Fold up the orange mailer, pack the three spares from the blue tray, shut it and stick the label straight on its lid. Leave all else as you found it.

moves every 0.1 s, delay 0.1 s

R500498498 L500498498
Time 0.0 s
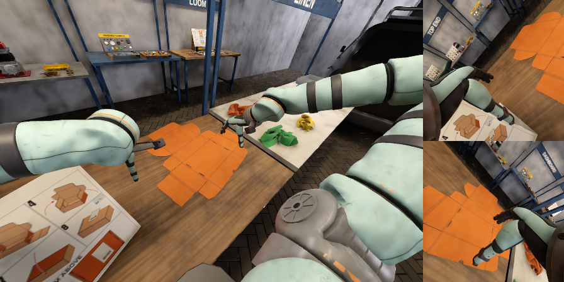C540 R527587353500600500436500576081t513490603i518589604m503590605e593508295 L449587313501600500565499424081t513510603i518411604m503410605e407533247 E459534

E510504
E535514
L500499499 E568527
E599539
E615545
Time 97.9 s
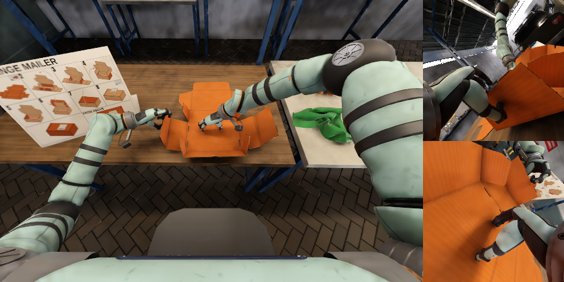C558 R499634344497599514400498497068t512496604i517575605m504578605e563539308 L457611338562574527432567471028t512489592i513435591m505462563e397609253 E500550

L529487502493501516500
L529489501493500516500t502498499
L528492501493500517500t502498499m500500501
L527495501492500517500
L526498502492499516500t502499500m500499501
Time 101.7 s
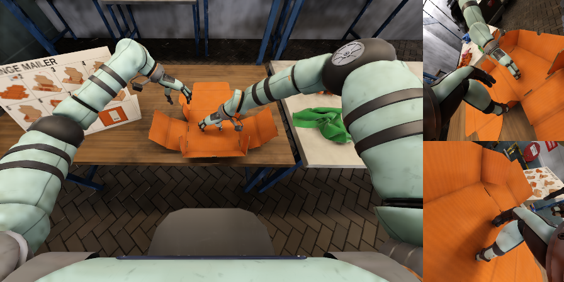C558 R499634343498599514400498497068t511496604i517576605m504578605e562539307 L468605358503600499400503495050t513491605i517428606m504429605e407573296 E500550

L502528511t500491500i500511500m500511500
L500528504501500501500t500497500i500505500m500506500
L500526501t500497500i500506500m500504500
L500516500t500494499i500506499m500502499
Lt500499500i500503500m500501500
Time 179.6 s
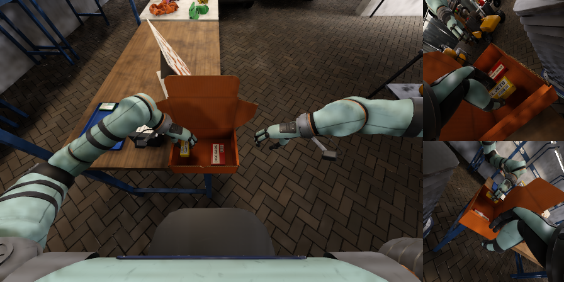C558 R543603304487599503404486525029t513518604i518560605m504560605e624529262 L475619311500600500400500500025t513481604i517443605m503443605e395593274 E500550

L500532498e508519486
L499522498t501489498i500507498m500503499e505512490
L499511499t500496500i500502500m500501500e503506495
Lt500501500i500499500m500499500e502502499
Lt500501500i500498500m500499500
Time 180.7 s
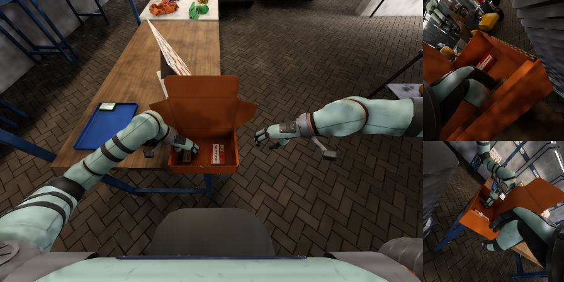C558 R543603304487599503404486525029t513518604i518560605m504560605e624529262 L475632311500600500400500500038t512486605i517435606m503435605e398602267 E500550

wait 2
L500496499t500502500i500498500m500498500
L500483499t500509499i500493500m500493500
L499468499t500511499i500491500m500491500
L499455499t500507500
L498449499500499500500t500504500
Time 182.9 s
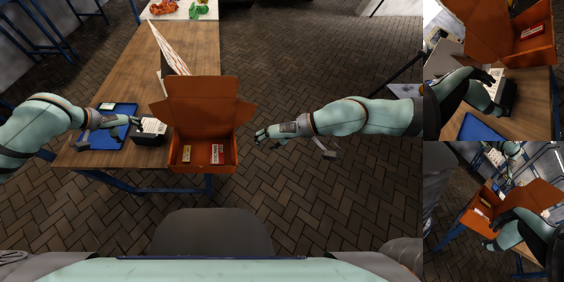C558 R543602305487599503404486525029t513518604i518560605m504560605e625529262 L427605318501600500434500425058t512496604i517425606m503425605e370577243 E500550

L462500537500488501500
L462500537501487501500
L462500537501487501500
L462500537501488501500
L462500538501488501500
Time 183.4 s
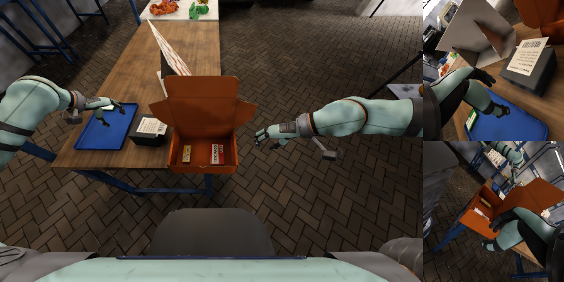C558 R543603304487599503404486525029t513518604i518560605m504560605e625529262 L406606338501600499454500411058t512496604i517425606m503425605e372577251 E500550

L462500538501488501500
L463500538501487501500e515503531
L462500538501487501500
L462500538501488501500
L463503538501488502500
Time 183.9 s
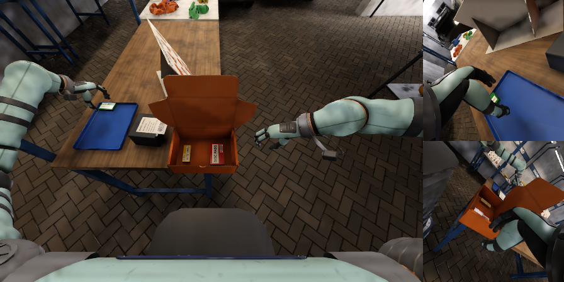C558 R543602304487599503404486525029t513518604i518560605m504560605e625529262 L384606359501600499476500403058t512496604i517425606m503425605e378576266 E500550

L467508535501488502500
L478519524501492502500
L489529513501496502500
L495524506501498502500
L499513503
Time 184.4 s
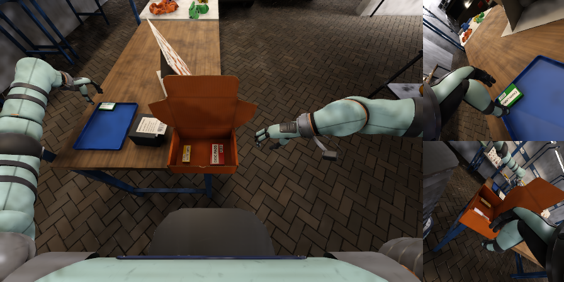C558 R543602304487599503404486525029t513518604i518560605m504560605e625529261 L369615374501600500493500400058t512496604i517425606m503425605e390572283 E500550

L501504501
hold
hold
L502498498500499500500
hold
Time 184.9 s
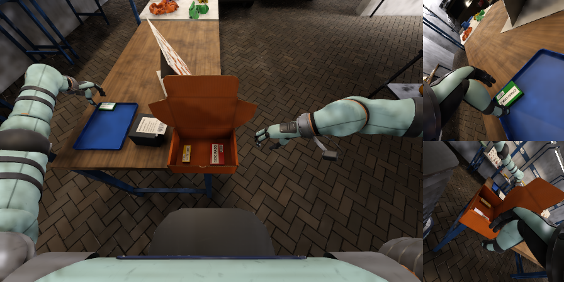C558 R543602304487599503404486525029t513518604i518560605m504560605e625529261 L368619375500600500494500400058t512496604i517425606m503425605e392572285 E500550

L500506496
L500519493
L501524492
L501519494
L501511494
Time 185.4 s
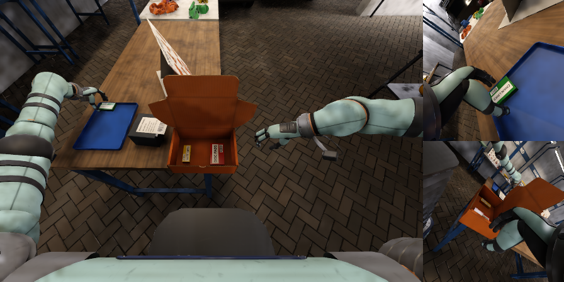C558 R543602304487599503404486525029t513518604i518560605m504560605e625529261 L368626373500600500495500400058t512496604i517425606m503425605e392576283 E500550

L501503489
L500500484
L499500482
L499500482
L500500483m500502500
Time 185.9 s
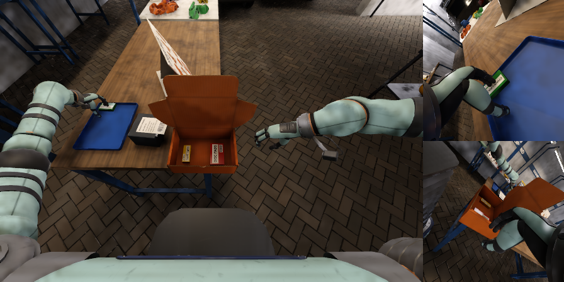C558 R543602304487599503404486525029t513518604i518560605m504560605e625529262 L368629368499600501495501400059t512496604i517425606m503424605e388581275 E500550

L500494489
L500484498i501500500
L500478508
L500482515
L501488515
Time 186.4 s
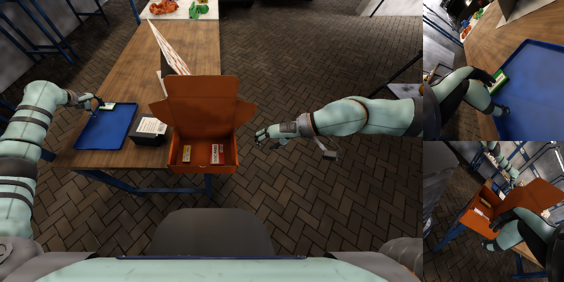C558 R543602304487599503404486525029t513518604i518560605m504560605e625529262 L368624366500600500495500400058t512496604i518425606m503425605e385580272 E500550

L501492509
L501495504
hold
hold
hold
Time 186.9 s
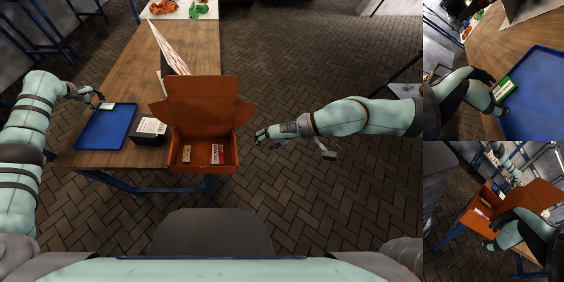C558 R543602304487599503404486525029t513518604i518560605m504560605e625529261 L368621370500600500495500400058t512496604i518425606m503425605e388577278 E500550

hold
L504508508
L508517515
L507517512
L504513504
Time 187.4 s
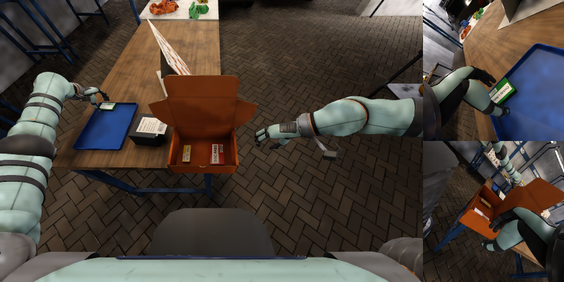C558 R543602304487599503404486525029t513518604i518560605m504560605e625529261 L369626375500600500495500400058t512496604i518425606m503425605e393575283 E500550

L501508499
L500504497
L500504493m500499500
L500503490m500499501
L499503489
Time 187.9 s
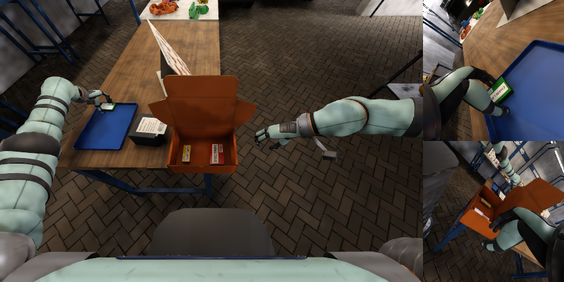C558 R543602304487599503404486525029t513518604i518560605m504560605e624529262 L369629375500600501495501400060t512496604i518424606m503423604e395576286 E500550

L499503488i499501500
Li499502500m501504501
hold
Li500502500m500505501
L501502497m500506501
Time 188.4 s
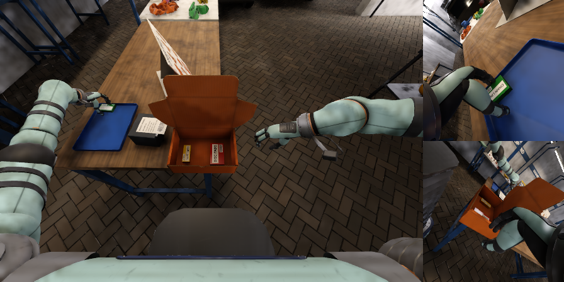C558 R543602304487599503404486525029t513518604i518560605m504560605e625529262 L369629372500600502495502400061t512496604i518424605m504422605e391580280 E500550

Li500502500m500506501
Li500502500m501506500
Lm501506500
hold
hold
L500503497504500499500m500505500
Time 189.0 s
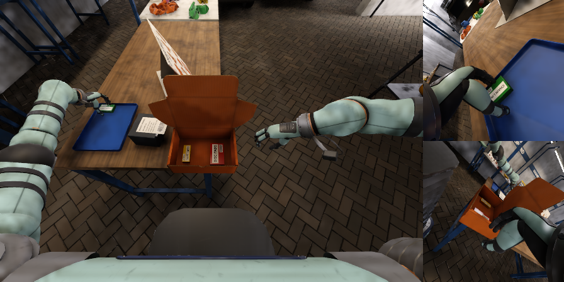C558 R543602304487599503404486525029t513518604i518560605m504560605e624529262 L369629372500600501495501400058t512496604i518426605m504424605e391580280 E500550

L499504497509500499500
L498504496511500499500i500499499
L498503496510500499500t500499500i500501500m500503500
L499501496507500500500t501494500i500504500
L500500496504500500500t501487500i500508500m500503500
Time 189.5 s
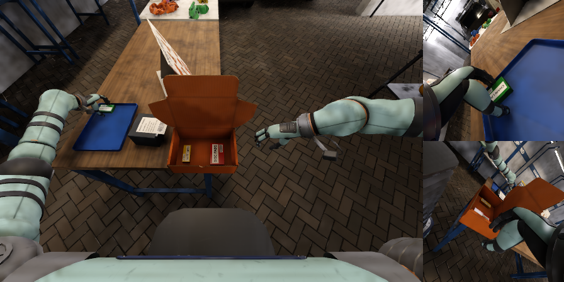C558 R543602304487599503404486525029t513518604i518560605m504560605e625529262 L369631372501599517495517402057t512496604i518426605m504427605e388585272 E500550

L501499495t501480498i500512499m500505499
L501499495502500500500t501478497i500515499m500508499
L500499495503500500500t501482496i500513498m500509499
L500499495t499507501i500498501m500503501
L500499497501500500500t499509500
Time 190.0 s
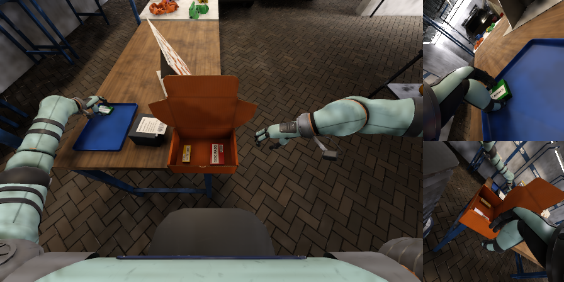C558 R543602304487599503404486525029t513518604i518560605m504560605e625529261 L369631370501597523495523403037t514482604i518435605m504431605e386588268 E500550

L500498498t499509500i500497500m499503500
L500491499498500500500t499504500m499503500
L499484501496500500500t500504500i500497499m500500499
L499482503492500500500t500506500i500493500m500493500
L499484504489500500500t500505500i500494500
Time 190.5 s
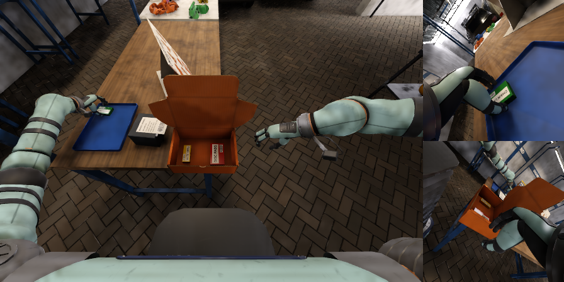C558 R543602304487599503404486525029t513518604i518560605m504560605e625529261 L369628370501598521495521402046t512491604i518432605m503434605e385586268 E500550

L498486504488500501500m500494500
L498488503489500501500
L499490501492500501500
L500493500496500500500
hold
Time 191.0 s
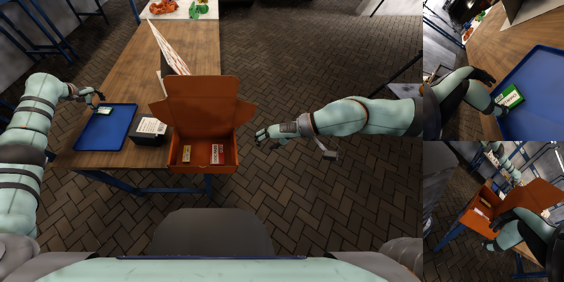C558 R543602304487599503404486525029t513518604i518560605m504560605e625529261 L367622371500600501494501400057t512496604i518426605m503426605e388577279 E500550

hold
L498508497500504501500
L496518496500507501500
L498521497500505500500
L500520498
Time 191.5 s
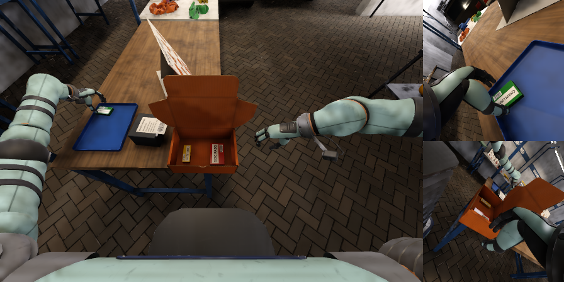C558 R543602304487599503404486525029t513518604i518560605m504560605e625529261 L366626371500600500489500401057t512496604i518426605m503426605e391576281 E500550

L501511498
hold
hold
Lt500496500i500503500m500503500
Lt500494500i500505500m500505500
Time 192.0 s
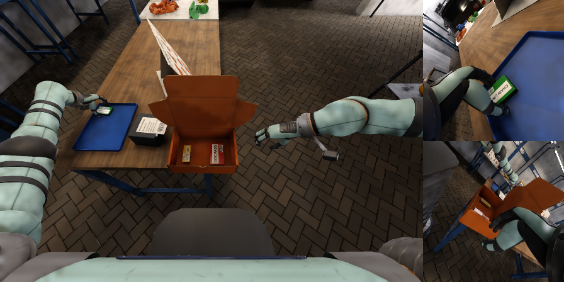C558 R543602304487599503404486525029t513518604i518560605m504560605e625529261 L366632371500600500488500401057t512496604i518426605m503426605e393577283 E500550

Lt500494500i500505500m500505500
Lt500495500i500505500m500505500
Lt500495500i500505500m500505500
Li500505500m500505500
Lt500501500i500502500m500505500
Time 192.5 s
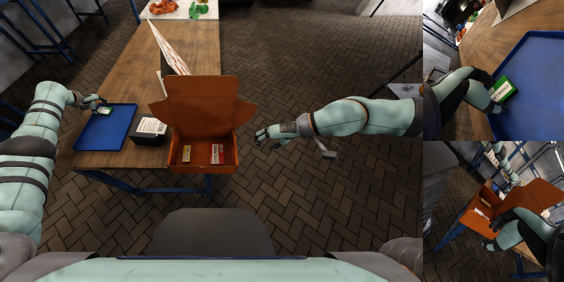C558 R543602304487599503404486525029t513518604i518560605m504560605e625529261 L366632371500600500488500401044t513489604i518433605m503432605e393577283 E500550

Lt500496500i500502500m500501500
Lt501489499i500505499m500501499
Lt501484498i500508499m500502499
L501496499t501486498m500504499
L501483499t501486498i499509499m500506499
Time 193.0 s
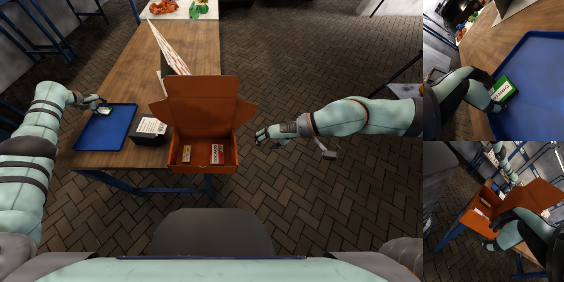C558 R543602304487599503404486525029t513518604i518560605m504560605e625529261 L366632371500600500488500401041t513487605i518434605m503433605e393577283 E500550

L501468498i499510499
L501456497
L503449496500501500500
L513453488500504499500e482491484
L524462478500507499500e478498473
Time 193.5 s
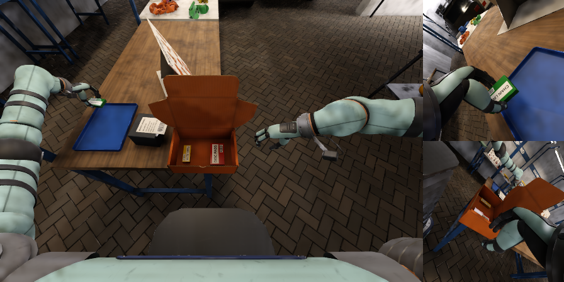C558 R543602304487599503404486525029t513518604i518560605m504560605e625529261 L367614370499600500487500401040t513487605i517435605m503434605e387573279 E500550

L533478469500510500500
L539490464500512499500
L541497462499513499500
L541498462499512498500
L542499463499512498500
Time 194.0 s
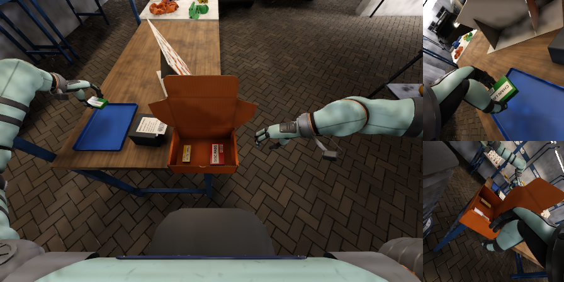C558 R543602304487599503404486525029t513518604i518560605m504560605e625529262 L384604354498600501469500405040t513487605i517435605m503434605e376575261 E500550

L542499463499513499500
L541499463499513499500
L541498463499513498500
L541499462499513498500t500486498
L541499463500512499500e498503487
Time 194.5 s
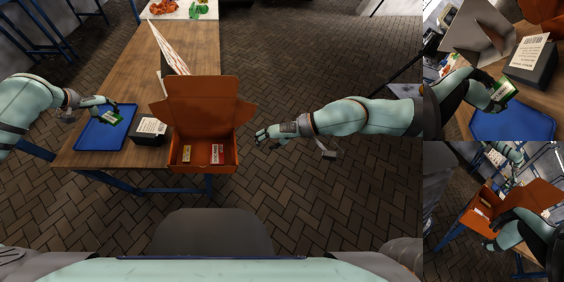C558 R543602304487599503404486525029t513518604i518560605m504560605e625529262 L407604335499600501448500414040t513487605i517435605m503434605e370575248 E500550

L542498463500512499500e499504490
L542498464499513499500e500503494
L544499467499514499500
L546500471499516499500
L548500479499517499500
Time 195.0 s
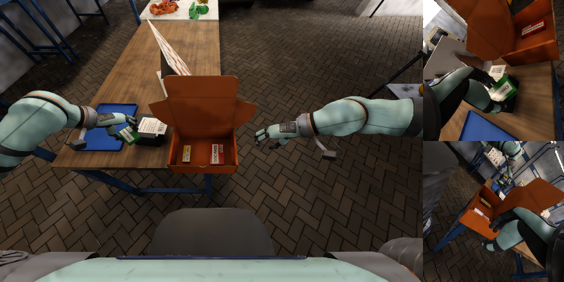C558 R543603305487599503404486525029t513518604i518560605m504560605e625529262 L429605316499600501430500429040t512487605i517435605m503434605e370577243 E500550

L550500488500518499500e515514532
L550500495500519499500e521518539
L549501500500520499500e526517542
L548501502500520499500e530515542
L548500502500519499500e533513541
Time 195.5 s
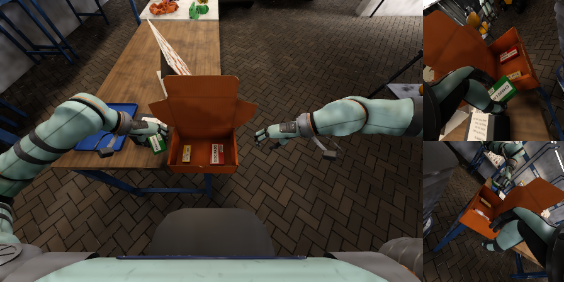C558 R543602304487599503404486525029t513518604i518560605m504560605e625529262 L455606309499600500410499457040t512487605i517435605m503434605e378583260 E500550

L548500502500519499500e536512539
L548501502500519499500e538510536
L544501502500517499500e538507531
L538500501500515499500e534505525
L526499500501510499500
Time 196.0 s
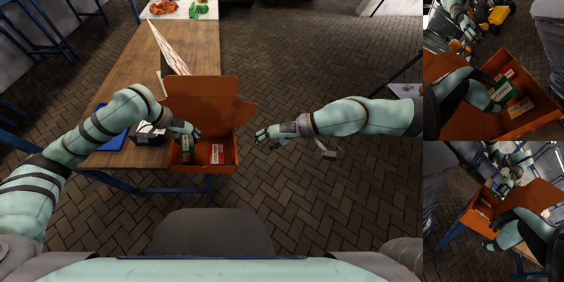C558 R543602304487599503404486525029t513518604i518560605m504560605e624529262 L481607311500600500400500490040t512487605i517435605m503434605e397588280 E500550

L514499500501505499500
L505499499
L501498499500501500500
hold
hold
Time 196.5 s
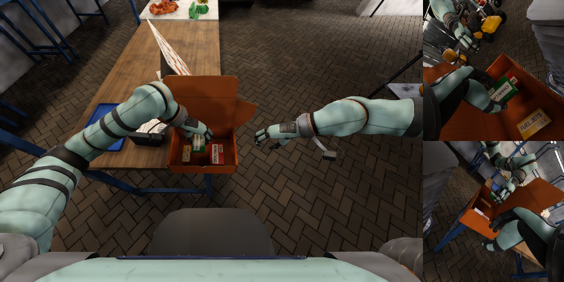C558 R543602304487599503404486525029t513518604i518560605m504560605e624529262 L488607311500600500400500501040t512487605i517435605m503434605e404589284 E500550

L498518499
L497538499
L498544498e505529478
R496499500501499500500 L499541499e507526479
R479505506501493500500 L500532499e506519484
